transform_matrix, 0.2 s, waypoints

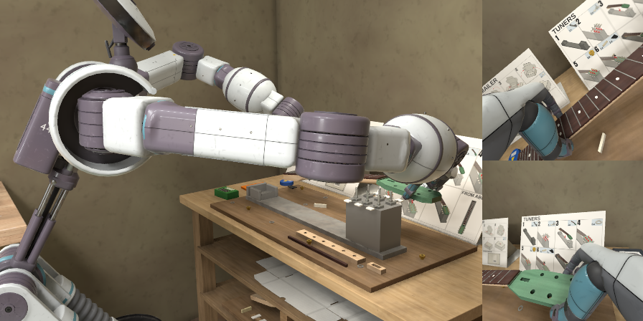R 886 -212 157, -11 61 -78, 98 18 1, 44, tips 21 15 153, 21 102 155, 9 55 78. L 802 207 122, 1 6 -100, -98 -18 -2, 28, tips 22 -24 153, 22 -91 155, 9 -56 78. Base. Camera -19 -1274 566, 33 92 -23, 94 -35 -4
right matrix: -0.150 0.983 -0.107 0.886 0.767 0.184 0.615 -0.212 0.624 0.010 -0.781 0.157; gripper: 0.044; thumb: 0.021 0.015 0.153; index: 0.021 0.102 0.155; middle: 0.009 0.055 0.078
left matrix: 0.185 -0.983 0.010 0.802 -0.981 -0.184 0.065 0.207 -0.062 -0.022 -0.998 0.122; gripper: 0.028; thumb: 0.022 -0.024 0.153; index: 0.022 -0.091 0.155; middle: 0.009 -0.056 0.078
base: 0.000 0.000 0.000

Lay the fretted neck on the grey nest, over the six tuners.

right matrix: -0.153 0.983 -0.103 0.870 0.795 0.185 0.578 -0.214 0.587 0.007 -0.810 0.195; gripper: 0.029; thumb: 0.022 0.030 0.152; index: 0.024 0.086 0.154
left matrix: 0.185 -0.983 0.018 0.786 -0.982 -0.184 0.027 0.203 -0.023 -0.022 -0.999 0.143; gripper: 0.013; thumb: 0.022 -0.040 0.151; index: 0.024 -0.075 0.152
